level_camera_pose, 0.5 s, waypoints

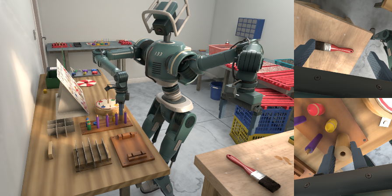R -130 576 1102, 0 100 0, 4 0 100, 31. L 309 357 625, 0 100 0, -50 0 87, 110. Base. Camera 642, 1 40 91, 100 -3 0
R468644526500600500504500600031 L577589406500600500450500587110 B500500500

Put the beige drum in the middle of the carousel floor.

R463629533500600501503499600000
